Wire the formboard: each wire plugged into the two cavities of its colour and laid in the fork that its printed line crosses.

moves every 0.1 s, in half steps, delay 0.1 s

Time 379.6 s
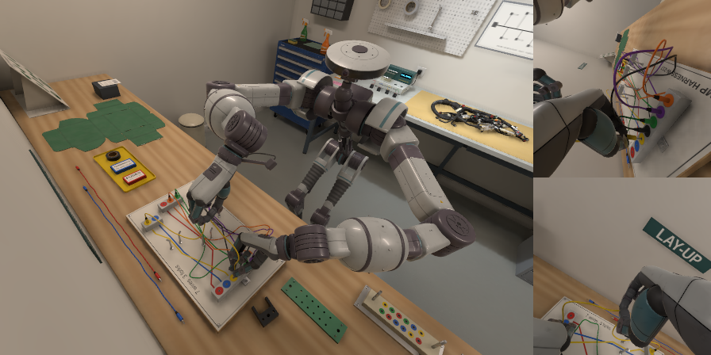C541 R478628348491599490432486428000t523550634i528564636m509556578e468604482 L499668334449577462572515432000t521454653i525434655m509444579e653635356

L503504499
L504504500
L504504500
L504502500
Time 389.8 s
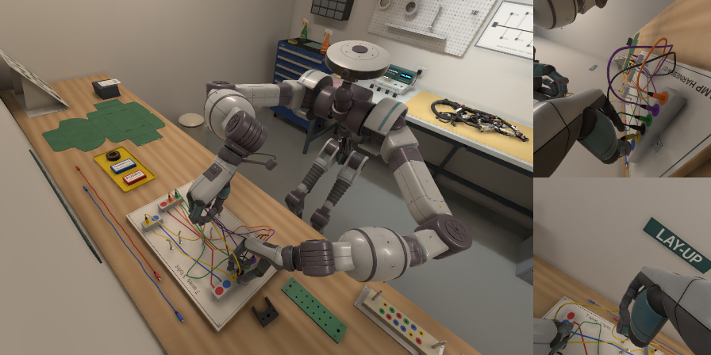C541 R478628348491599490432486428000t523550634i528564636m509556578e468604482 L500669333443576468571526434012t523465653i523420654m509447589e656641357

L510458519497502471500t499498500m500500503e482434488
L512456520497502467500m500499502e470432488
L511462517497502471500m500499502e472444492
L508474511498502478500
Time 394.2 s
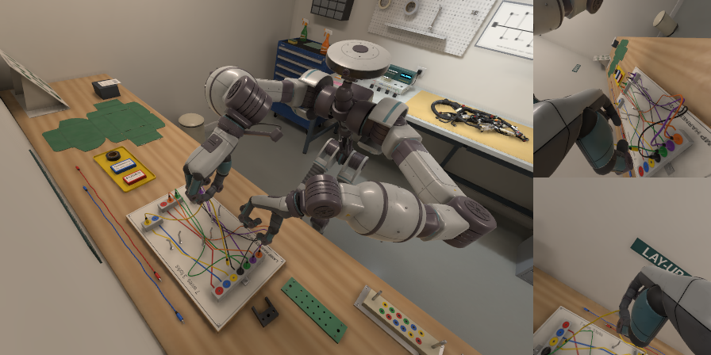C541 R478604349491599490432486428000t523550634i528564636m509556578e472591480 L505645352461585466573506432015t524467633i526417635m509446593e653619355

R477438508496500503500 L435486524500500504500t500501500i500503500e446494499
R473442513494500506500 L436482522499500506500t499500500
R463456519494500506500 L437482525497500505500t500498500
R460464520493500505500t505523485 L437486525497500505500t500501500i500501500
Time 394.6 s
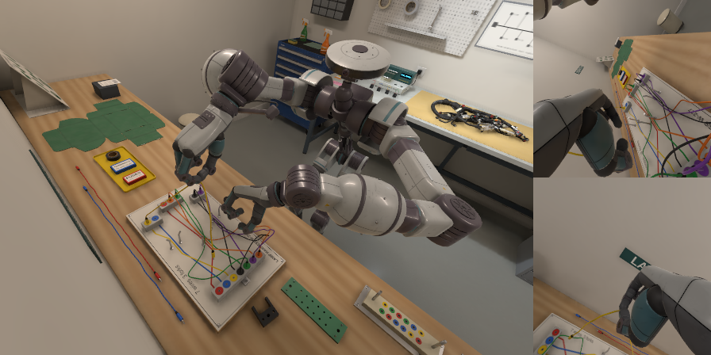C541 R472593351488598487433482428000t523550634i528564636m509556578e472586483 L491642357458584465573508432013t524466633i526420635m509446593e641618355

R456474519492500507500 L437484525497500505500t501497499i501504499m500500498
R453482520491500509500 L438484523t500498500i500501500m500500501e443488506
R449492523492500507500 L438482523498498504500t500497499i500503499m500500499e444484507
R448498525492500507500 L438484523497500505500t500499500i500498500m500500501e443488508
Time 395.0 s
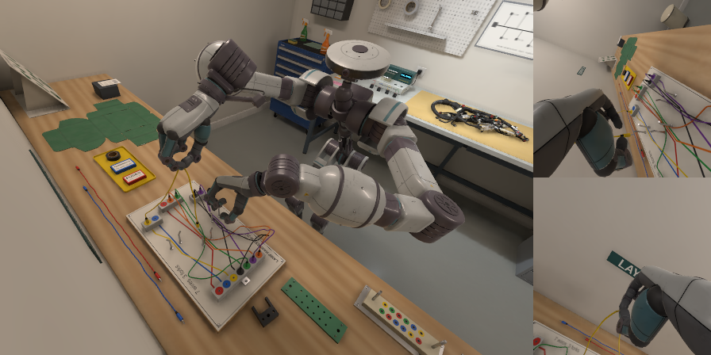C541 R462589355483597481434474429000t523550634i528564636m509556578e468586490 L478638362456582464573509433009t524464633i526422635m509446593e628616356

R447502524492500507500 L437486525499500506500i500498500e450492509
R448500522492500507500 L438484523499500506500
R449502523492500507500 L443486522
R449500523491500509500 L449486518498500504500
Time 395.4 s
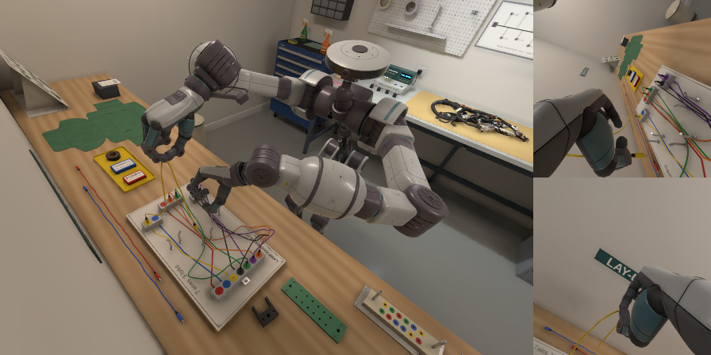C541 R451589360478594476435467431000t523550634i528564636m509556578e463589498 L465635367454581463573511432010t524463633i526420635m509446593e617614358

R449500523491500509500 L457488518498500504500
R452502522492500507500 L463492514498500504500
R458502519494500506500 L471492512498498504500
R467502514495500504500 L477494508
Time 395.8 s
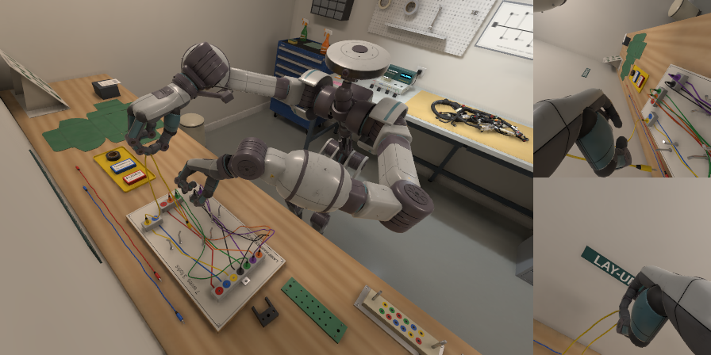C541 R441589364473592471437460433000t523550634i528564636m509556578e459592505 L457633370453580462573512433010t524463633i526420635m509446593e609613360

R479500509496500503500 L486496506499500502500
R487498507 L491498504
R494498503499500502500 L495498502
R497500501
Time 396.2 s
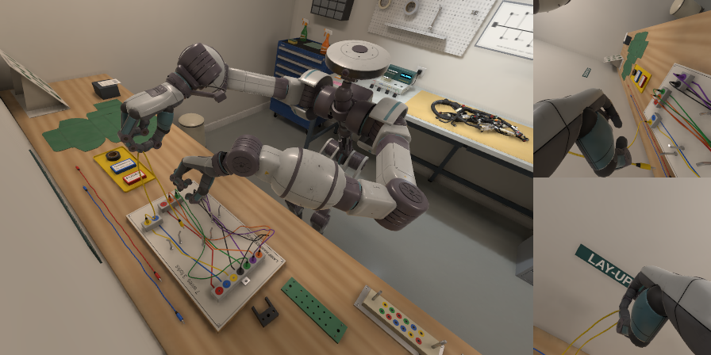C541 R437589365472591469438458434000t523550634i528564636m509556578e458593508 L455632371452579462573512433010t524463633i526420635m509446593e607613361

hold
hold
hold
hold
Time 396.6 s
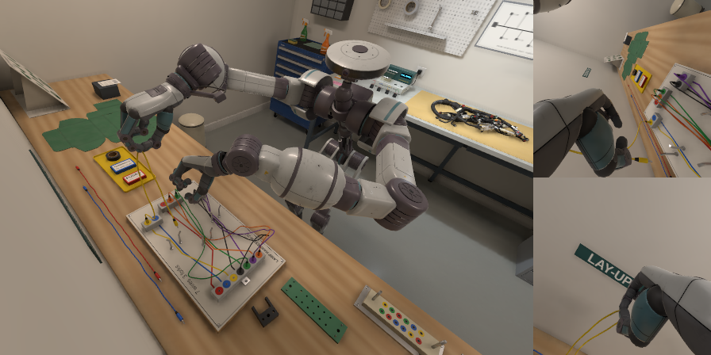C541 R437589365471591469438458434000t523550634i528564636m509556578e458593508 L454632371452579462573512433010t524463633i526420635m509446593e607613361

hold
Lt500502503i499497504
Lt501510512i497485514
Lt501530520i496467519
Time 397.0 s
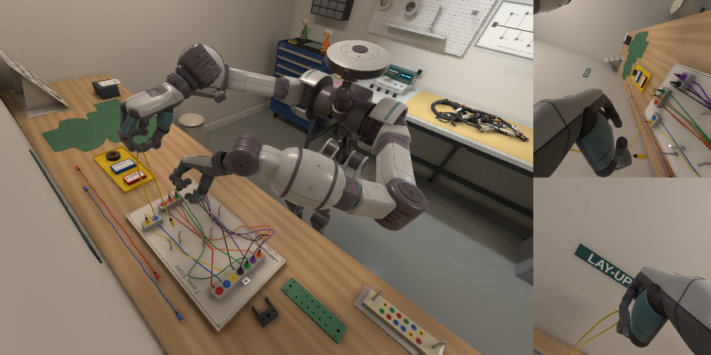C541 R437589365471591469438458434000t523550634i528564636m509556578e458593508 L455632371452579462573512433016t525466637i525415641m509446593e607613361

Lt497543516i497462513
Lt498535507i499470503
Lt497522499i500486499
Lt499509498i500494499
